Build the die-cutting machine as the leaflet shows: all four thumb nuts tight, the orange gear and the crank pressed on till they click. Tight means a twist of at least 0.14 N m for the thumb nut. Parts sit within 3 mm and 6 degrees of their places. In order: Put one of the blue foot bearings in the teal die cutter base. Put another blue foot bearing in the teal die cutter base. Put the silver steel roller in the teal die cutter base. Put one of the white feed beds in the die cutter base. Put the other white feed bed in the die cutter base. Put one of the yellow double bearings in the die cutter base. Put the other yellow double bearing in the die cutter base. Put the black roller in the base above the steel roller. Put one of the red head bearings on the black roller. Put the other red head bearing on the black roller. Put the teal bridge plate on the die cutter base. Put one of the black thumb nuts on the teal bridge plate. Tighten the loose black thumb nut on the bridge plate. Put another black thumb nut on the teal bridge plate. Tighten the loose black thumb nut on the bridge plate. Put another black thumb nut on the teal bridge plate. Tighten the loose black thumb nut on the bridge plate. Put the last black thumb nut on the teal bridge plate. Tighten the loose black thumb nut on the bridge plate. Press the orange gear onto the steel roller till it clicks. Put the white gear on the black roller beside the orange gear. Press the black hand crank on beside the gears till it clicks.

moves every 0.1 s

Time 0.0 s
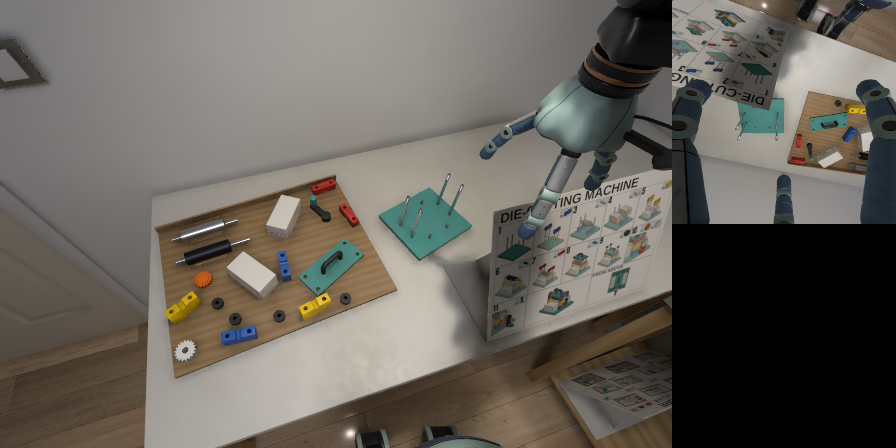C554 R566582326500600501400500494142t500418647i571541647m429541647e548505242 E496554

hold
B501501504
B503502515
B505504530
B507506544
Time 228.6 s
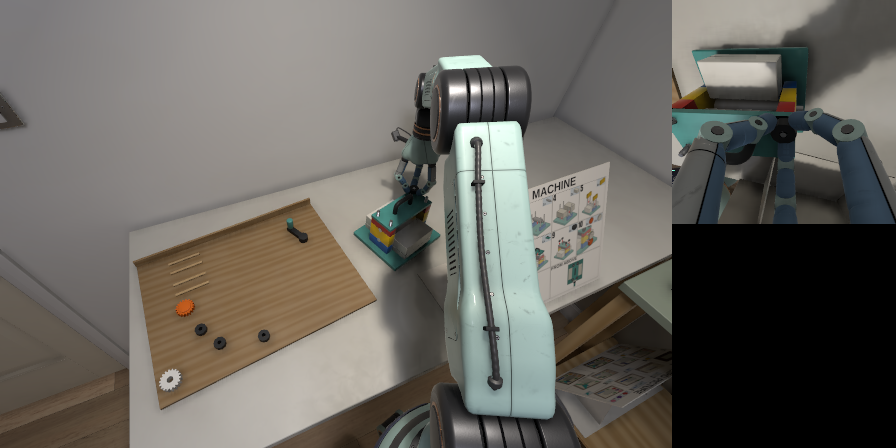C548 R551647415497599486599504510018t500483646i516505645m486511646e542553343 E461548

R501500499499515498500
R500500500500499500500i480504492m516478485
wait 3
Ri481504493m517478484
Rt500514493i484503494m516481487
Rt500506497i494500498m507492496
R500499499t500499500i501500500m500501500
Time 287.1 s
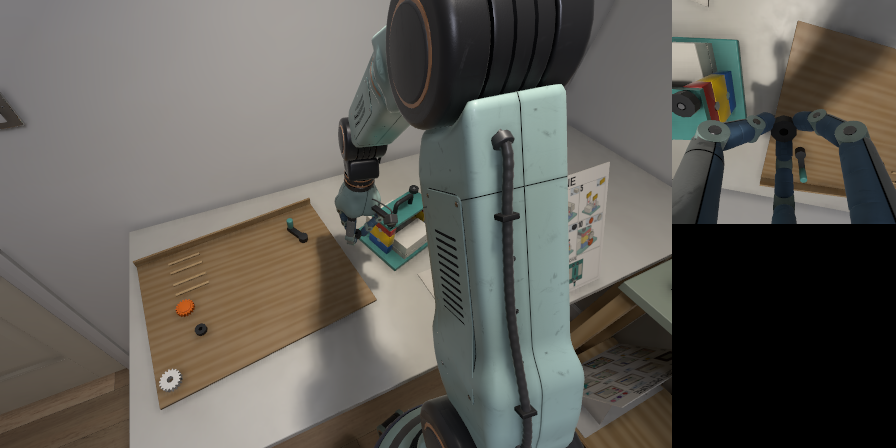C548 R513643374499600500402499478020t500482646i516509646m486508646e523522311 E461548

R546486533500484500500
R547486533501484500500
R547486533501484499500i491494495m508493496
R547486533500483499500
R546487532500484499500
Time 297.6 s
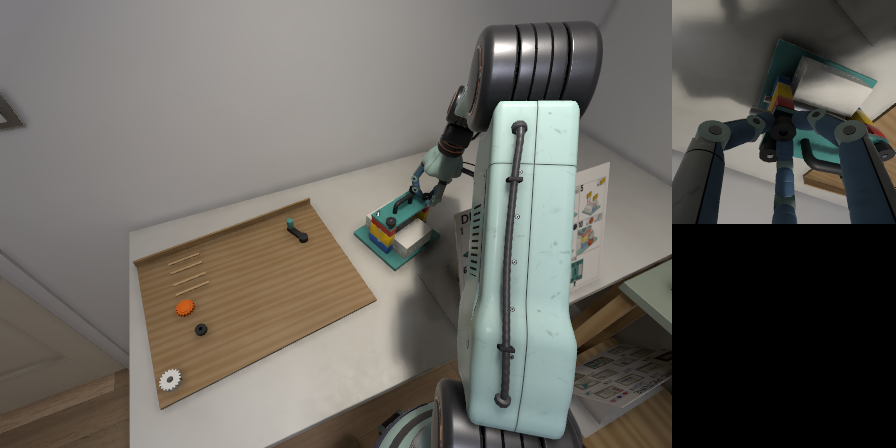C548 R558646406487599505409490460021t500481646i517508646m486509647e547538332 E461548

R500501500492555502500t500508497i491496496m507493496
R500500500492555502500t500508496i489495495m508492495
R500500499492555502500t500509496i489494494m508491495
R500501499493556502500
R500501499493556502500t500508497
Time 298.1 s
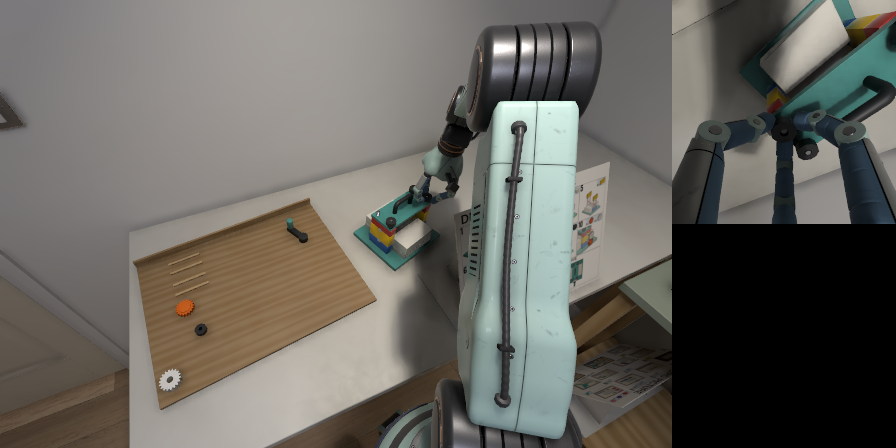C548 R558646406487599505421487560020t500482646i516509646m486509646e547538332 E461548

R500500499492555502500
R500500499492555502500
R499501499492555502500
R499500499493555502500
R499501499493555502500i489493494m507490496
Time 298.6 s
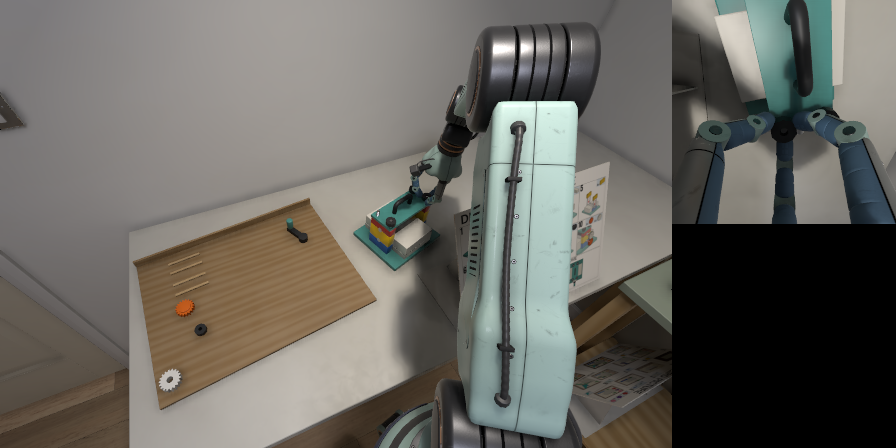C548 R558646406488599504512497599020t500481646i516509646m486509646e546539332 E461548

R499501499493556502500
R499500499492555503500
R499500499492555503500
R499501499493555502500
R498501499493555502500
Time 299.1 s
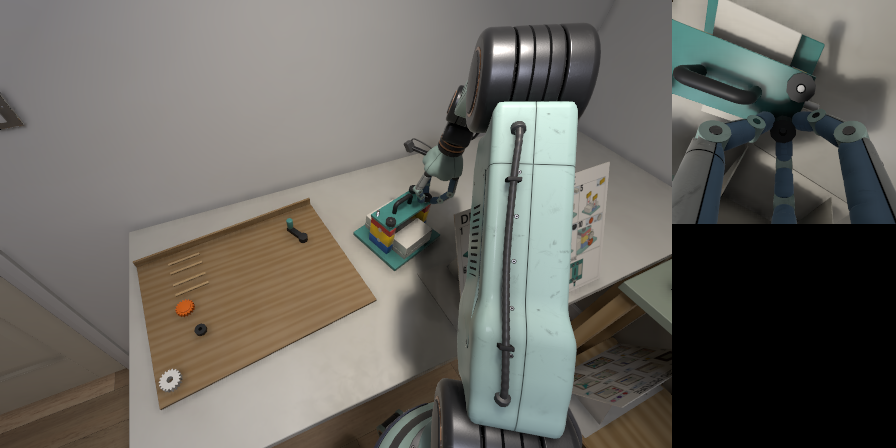C548 R559646406487599504591510540020t500481647i516509646m486508646e547539332 E461548

R498500499493555502500
R498500500493555502500t501509495m506491496
R498500500493555502500
R498500500493555502500
R498501500493556502500
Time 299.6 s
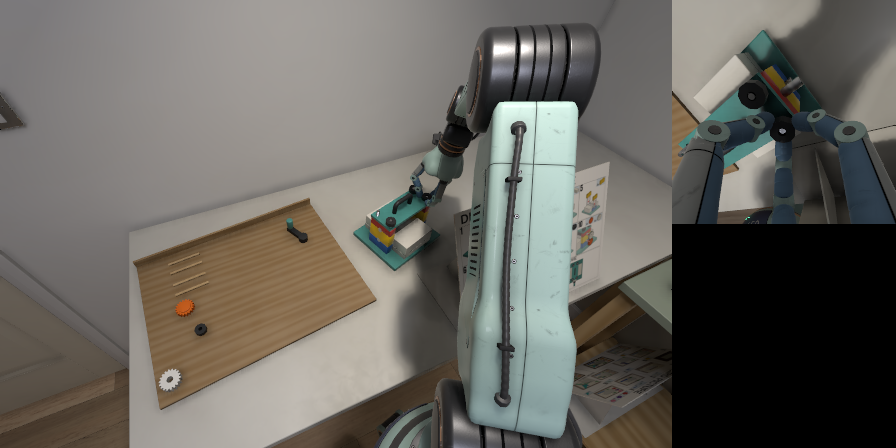C548 R559646405487599503579513440020t500481646i516508645m485508646e547539332 E461548

R498500500493556502500
R498500500493555502500
R498500501493555502500t500505498i495497498m503496498
R498500501493555502500t500501500i500500501m501500500
R499500501495542502500t500498500i502501500m498501500
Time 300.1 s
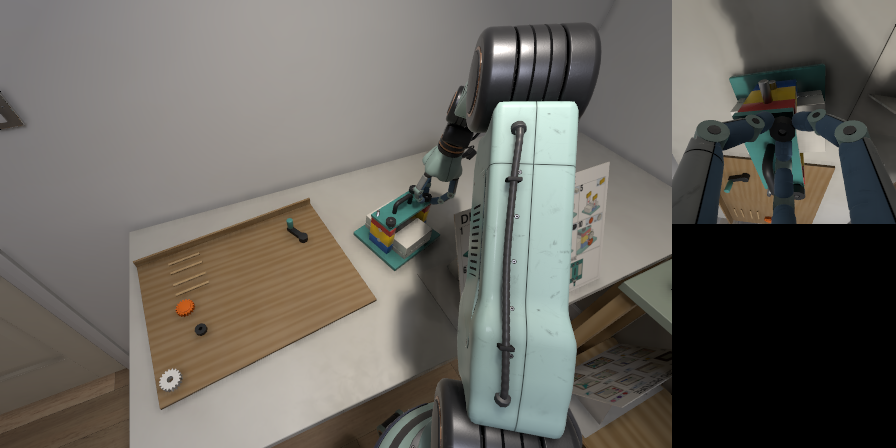C548 R558646405487599504491502400022t500480647i517509646m485509647e547539332 E461548

R499501501498521501500t500498500
hold
R500500500500501500500
hold
Rt500501500
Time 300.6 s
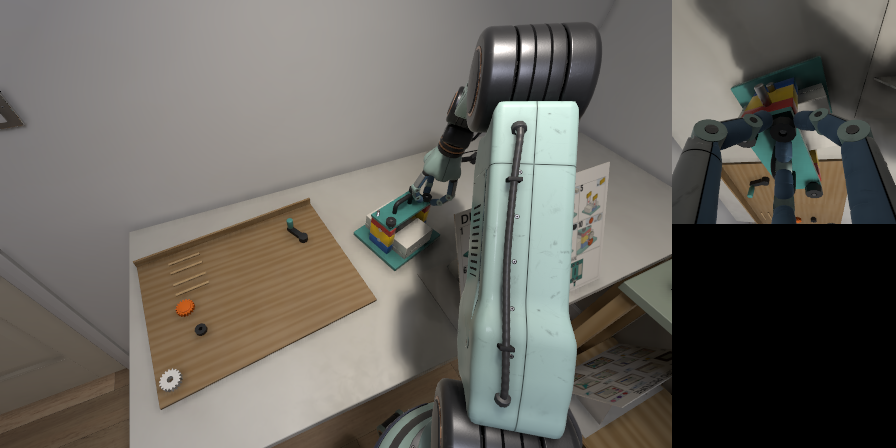C548 R558646405486599504480501402025t500478646i518509645m483510647e547539332 E461548

R500498500500495500500
R501495500501488500500
R501494500504475499500
R501495500506457499500
R500498500507446498500
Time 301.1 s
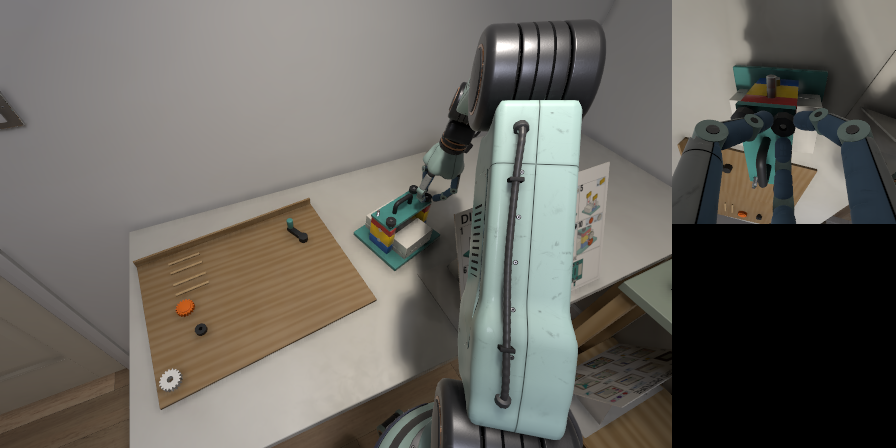C548 R559644405486599504529508405024t500479646i518509645m483509647e547538331 E461548

R500499500508442498500
R500500500508442498500m499501500
R500500500507442498500t500499500i500501501
R500500500507442498500
R500500500508442498500m499501500
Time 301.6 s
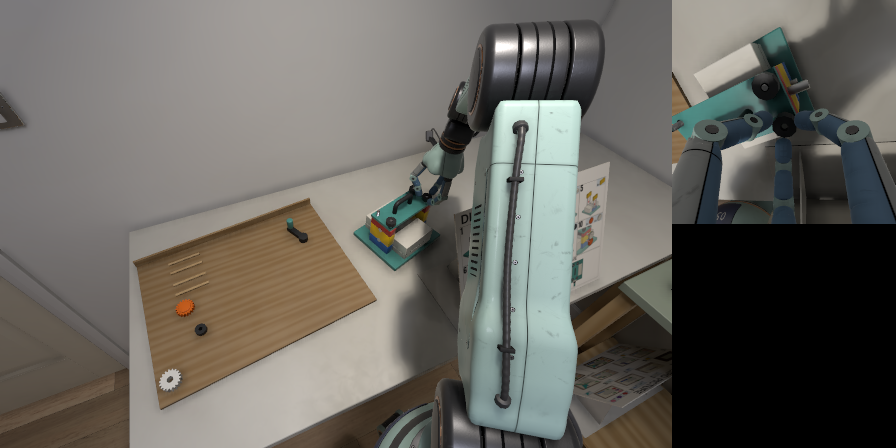C548 R559644405487599504598514483026t500478646i518510646m482510647e547538331 E461548

R500500500508441499500i501500500
R500500500507442499500i501500500
R500500500507443498500
R500500500508442498500
R500500500508441498500
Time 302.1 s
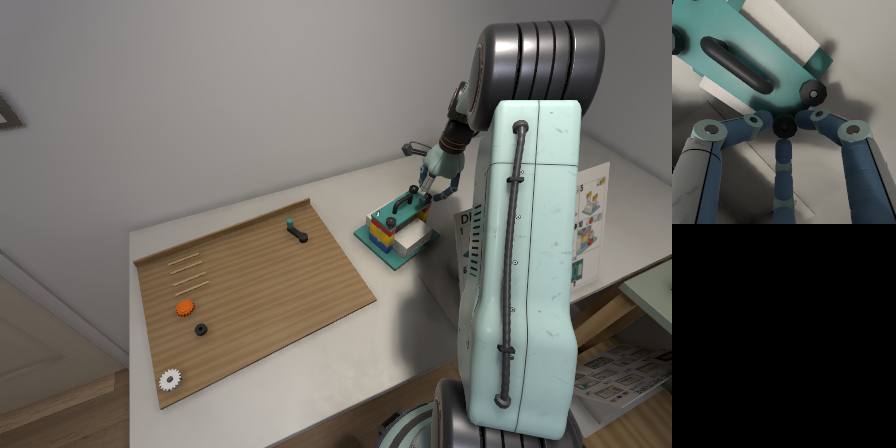C548 R559644405487599504559505580027t500478646i519510646m481510647e547538331 E461548

R500500500508442498500
R500500500507442498500
R500500500507441498500
R500500500508441498500
R500500500508442499500
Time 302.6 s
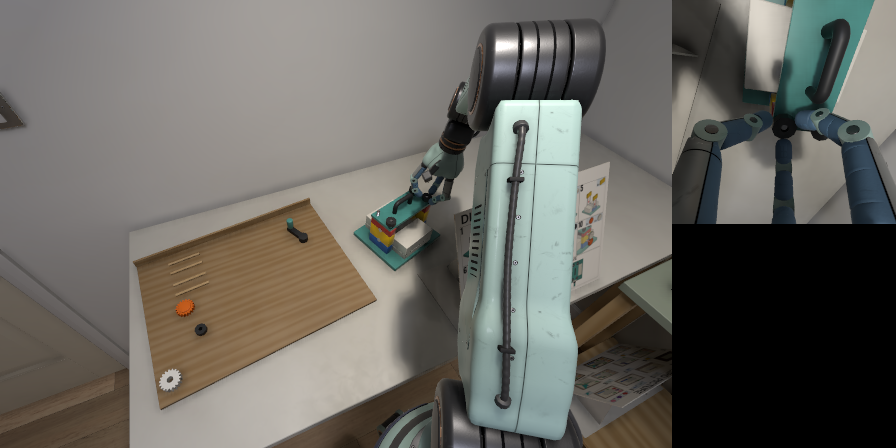C548 R559644405487599504456490589027t500478646i519510646m481510647e547538331 E461548

R500500500507442498500
R500500500507442498500
R500500500508442498500
R500500500508442498500
R500501500508442498500
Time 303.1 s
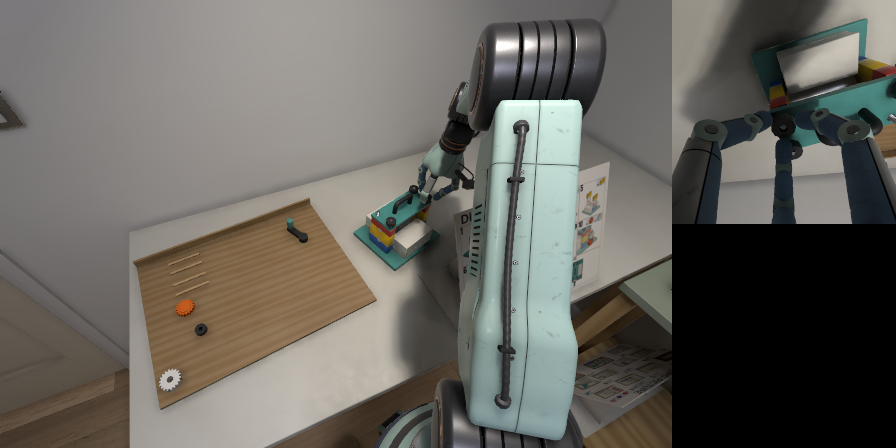C548 R559644405487599504401487501027t500478646i519510646m481510647e547538331 E461548

R500503500508442498500
R500505500508441498500t500505500i496498500m504498500
R499505500507442498500
R499504500506456499500t500505500i496498500m501500500
R499503500503478499500t500501499i499499499m502499499
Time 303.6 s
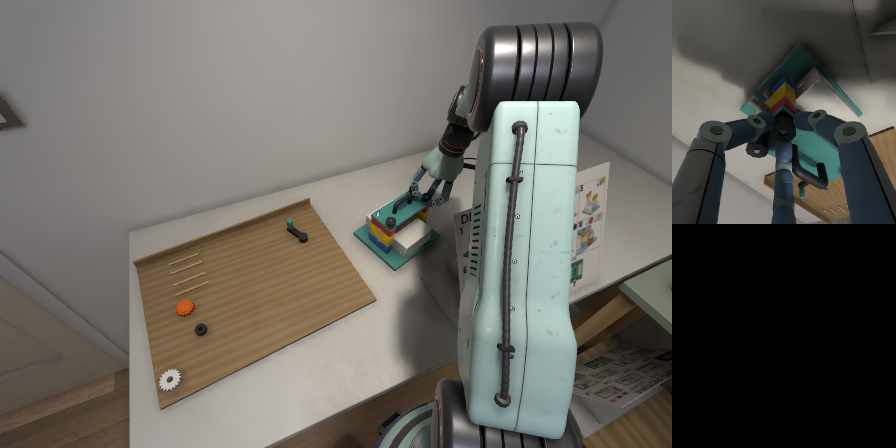C548 R559646405486599504441495419023t500481647i516510647m483510647e547539332 E461548

Rt500505497i495497497m506497497
Rt500508496i491494495m511494495
Rt500509496i490494495m511494495
R499500500498513501500
R499500500495534502500
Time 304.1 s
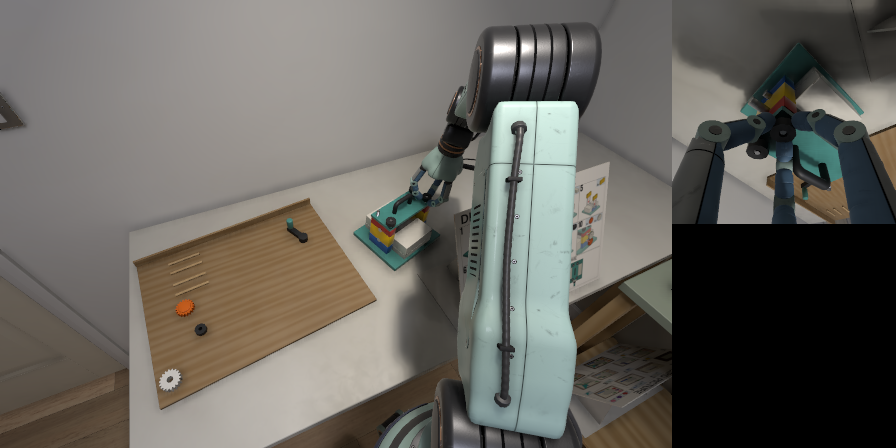C548 R558646405486599504431494428020t500482646i516508646m485509646e547539332 E461548

R499500500494549502500
R499500500493555501500
R499500500492556502500
R500500500492555502500i489496495m508492495
R500500500493555502500
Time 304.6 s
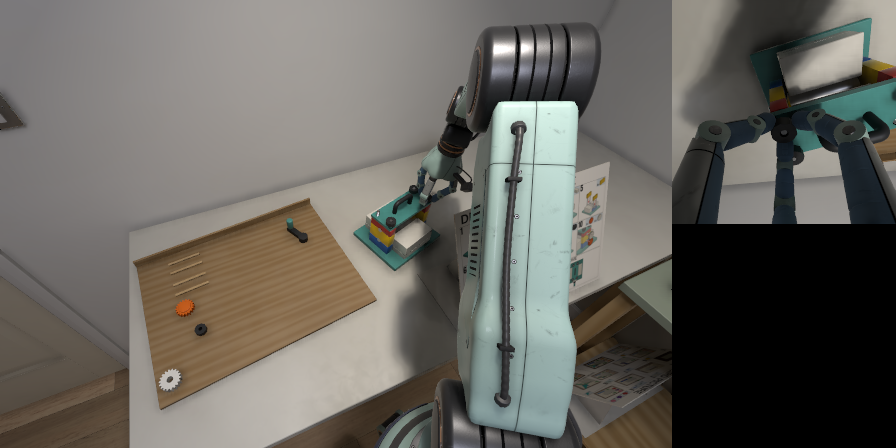C548 R558646406487599504403487521020t500482646i516508646m485510646e547539332 E461548

R499500500493555502500
R499500500493556502500
R500501500492555502500
R500501500492555502500
R500501500493555502500
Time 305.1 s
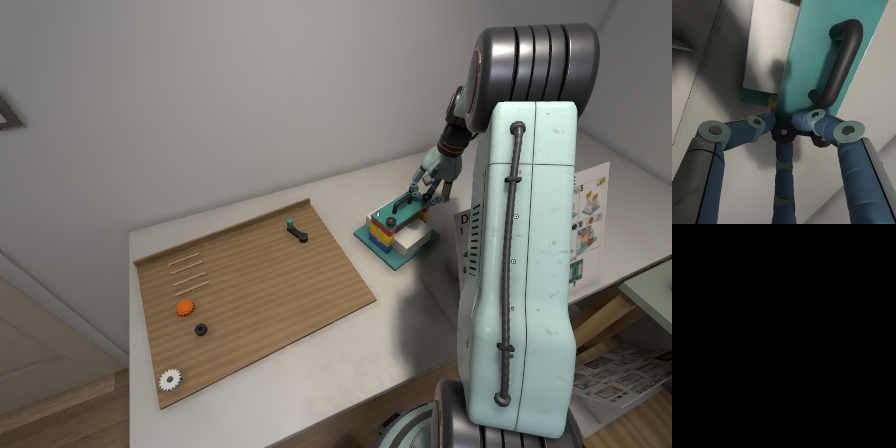C548 R558646406487599504471493595020t500482646i516508646m485509645e547539332 E461548

R500500500493555502500
R500500499493555502500
R500501499493555502500
R499501499493556502500i488496495m507492497
R499500499493555502500
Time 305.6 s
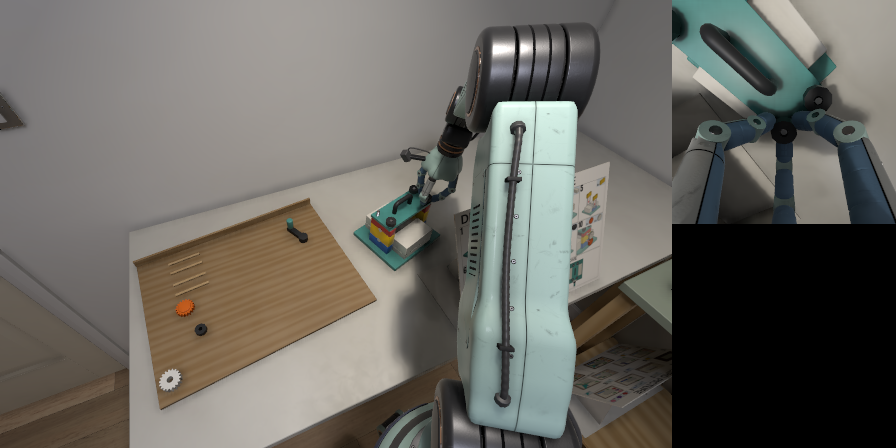C548 R558646406488599504568506573020t500482646i516508646m485509645e546539332 E461548

R500500499493555503500
R500501500493555503500
R500501499492555502500
R499501499492555502500
R499501499493555502500
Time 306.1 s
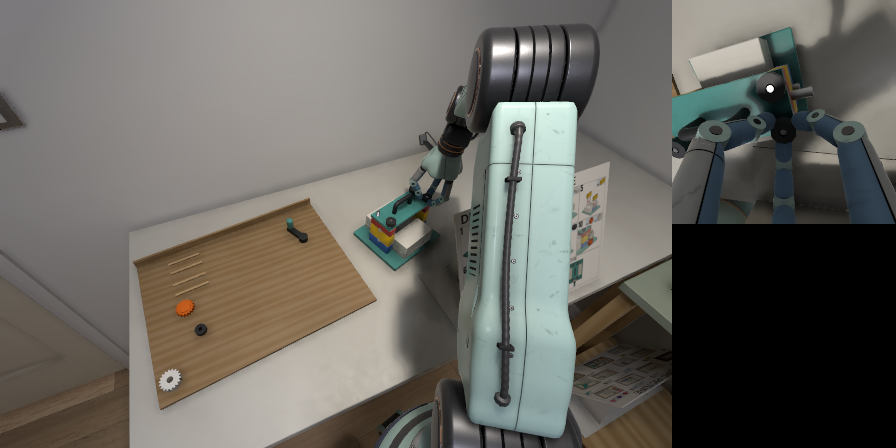C548 R558646406487599503597514479020t500482646i516508646m484509646e547539332 E461548

R499501499493555502500
R499501499493555502500
R499501499493556502500
R499501499493555502500
R499501499493555502500t500505498i495498498m504496498
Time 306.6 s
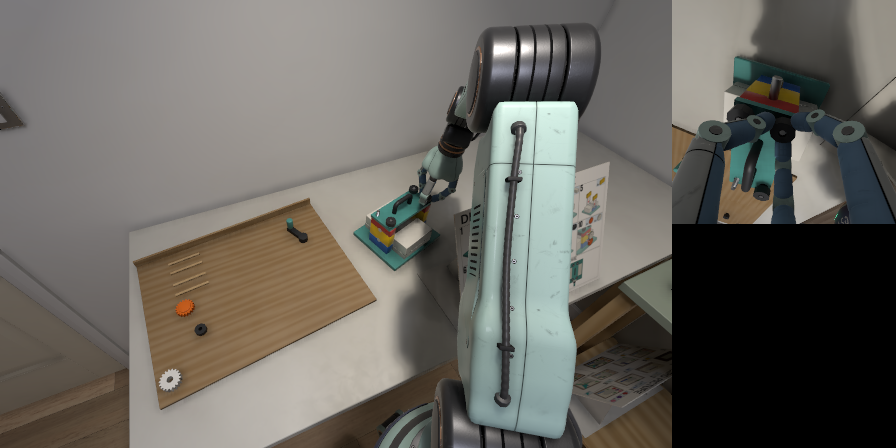C548 R559647406487599504530508405020t500481646i515508646m484508646e547539332 E461548

R498501500493555502500t500501500i500500501m501500500
R498501500494543502500t500498500i502501500m499501500
R499501500497521501500t500497500i502502500m498501500
hold
hold
hold
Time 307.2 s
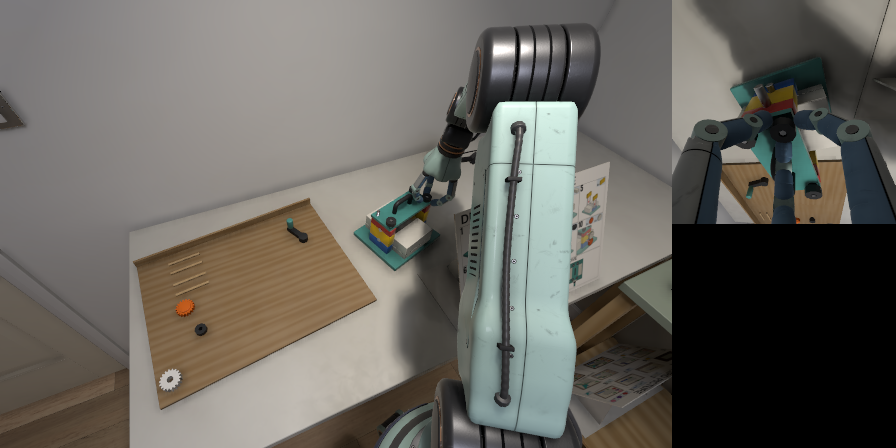C548 R558647405487599504481501402026t500478647i518509646m483510646e547539332 E461548

R500496500501492500500m498500500
R501493500503482500500t500501500
R501494500505466499500
R501497500506452498500m500501500
R500499500507445498500t500499500m500501500
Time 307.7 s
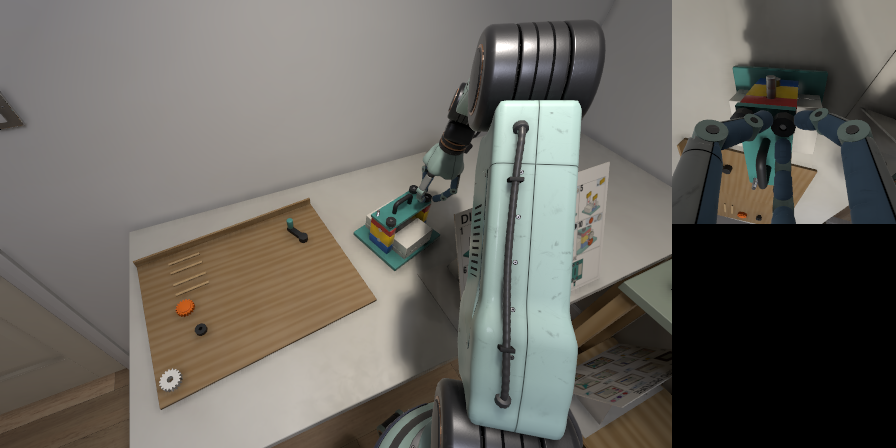C548 R559644405487599504528508404026t500479647i518510646m481510646e547538331 E461548

R500500500507443498500t500499500i501501500
R500499500507443499500
R500500500507444499500i501501501
R500500500508443498500
R500500500508443498500
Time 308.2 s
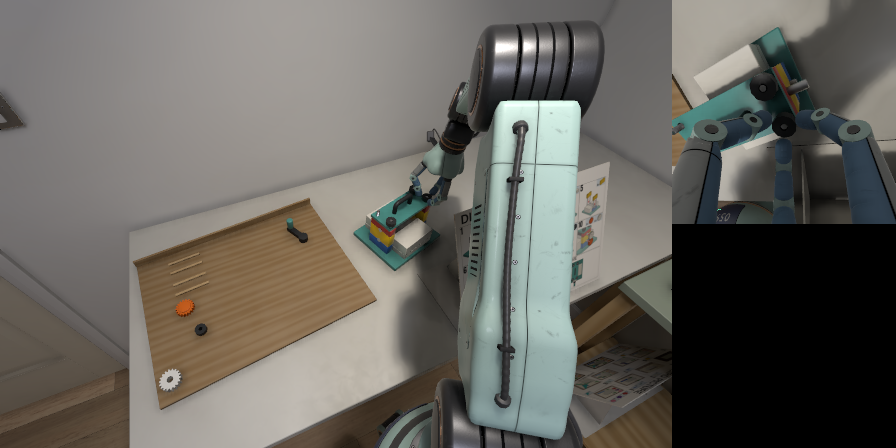C548 R559644405487599504597514480028t500478647i519511647m481510646e547538331 E461548

R500500500508443498500
R500500500507443499500
R500500500507443499500
R500500500507443498500
R500500500508443498500
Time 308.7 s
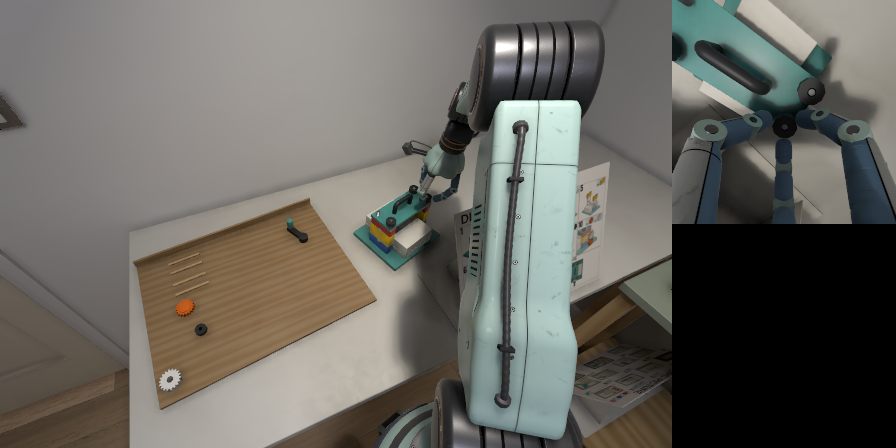C548 R559644405487599503564506576028t500478647i519511647m481510646e547538331 E461548

R500500500508443498500
R500500500507444498500
R500500500507443498500
R500500500507443498500
R500500500507444498500
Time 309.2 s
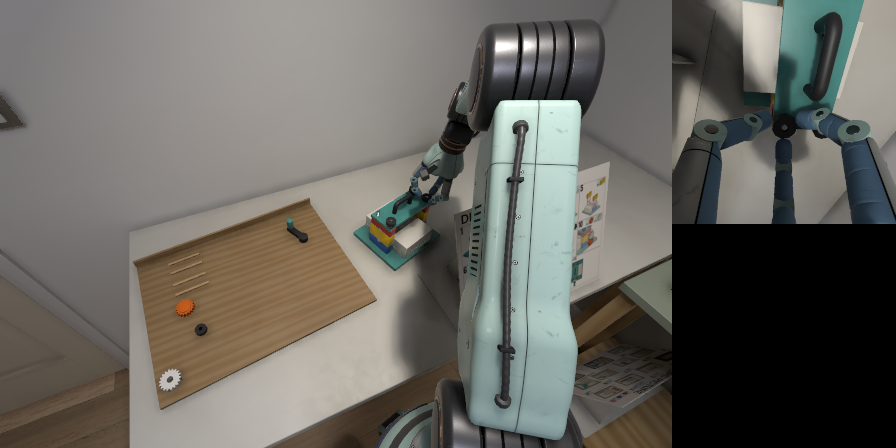C548 R559644405487599504464492593028t500478647i519511647m481510646e547538331 E461548

R500500500507444499500
R500500500508443499500
R500500500508443498500
R500500500508443498500
R500502500507443498500
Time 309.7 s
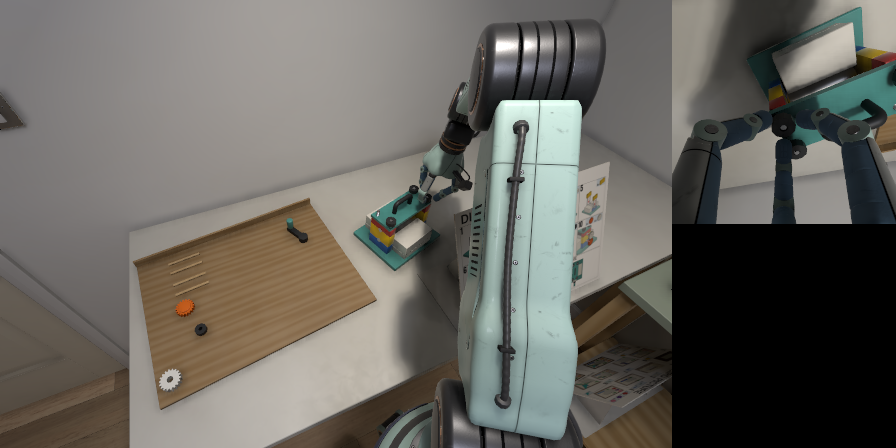C548 R559644405487599504402486512028t500478647i519511647m481510646e547538331 E461548

R500504500507444498500t500505500i495497500m504498500
R499505500508443498500
R499505500507447498500t500505500i495497500m502499500
R499504500504467499500t500501499i498499499m502499499
R499502500502488500500t500505497i494496496m506497497
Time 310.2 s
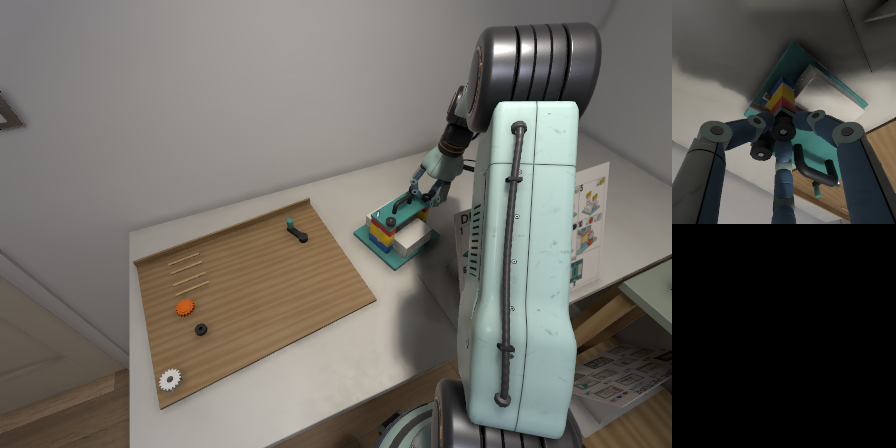C548 R559646406487599504431493428022t500481647i516509647m483509647e547539332 E461548

Rt500508496i490494494m510495495
Rt500510496i489493494m511494495
R499501500499505500500
R499501500496525501500
R499500500494546502500t500508497
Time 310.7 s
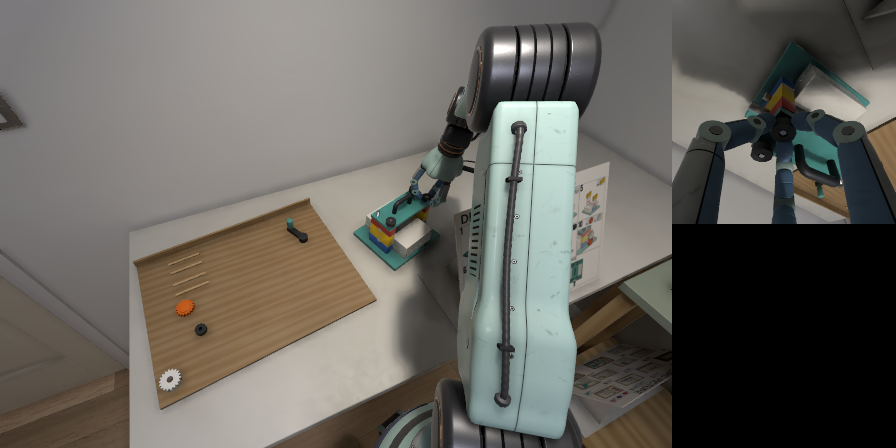C548 R558647405487599504422492438020t500482646i516508646m485509646e547539332 E461548

R499500500493556502500
R499501500492558502500
R500501500492558502500
R500501500492559502500m508493495
R499501500492558502500
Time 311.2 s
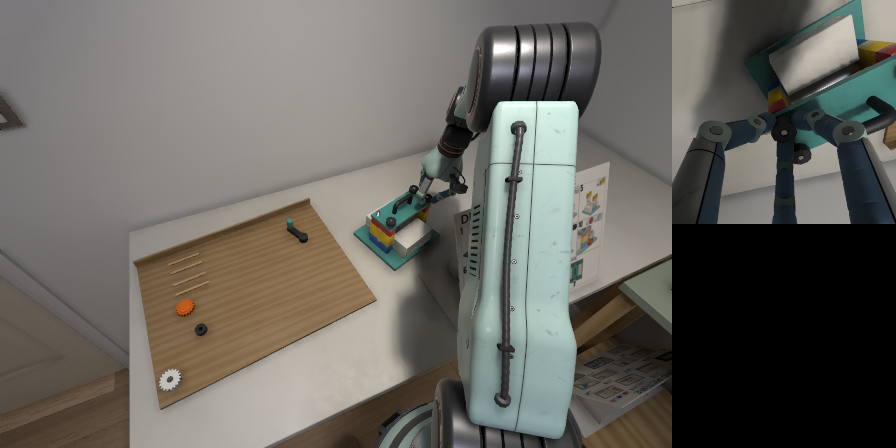C548 R558647406487599504410487541020t500482646i516508647m485510646e547539332 E461548

R499501500492558502500
R500501500492558502500i488495494m508492496
R500501500493558503500
R500501500493558502500
R500500500492558502500
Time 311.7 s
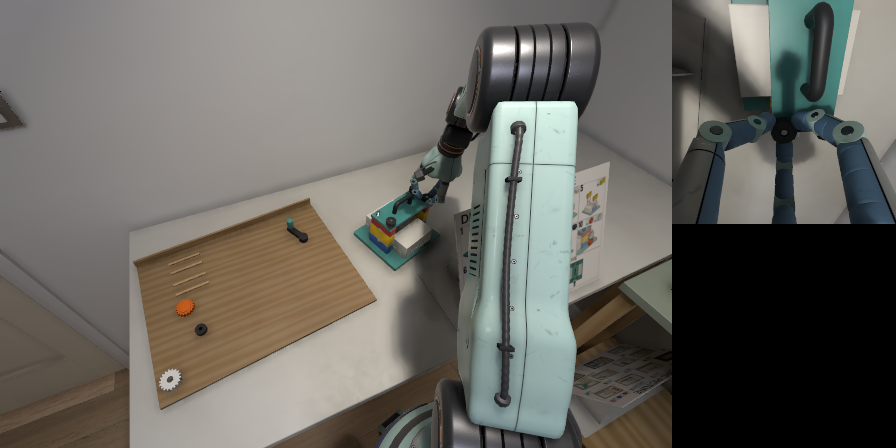C548 R558647406487599504495495600020t500482646i516508647m485509645e547539332 E461548

R500501500492558503500
R500501499493558503500
R500500499493558502500t500509496i488496494m507492496
R499500499492559502500
R499501499492558502500
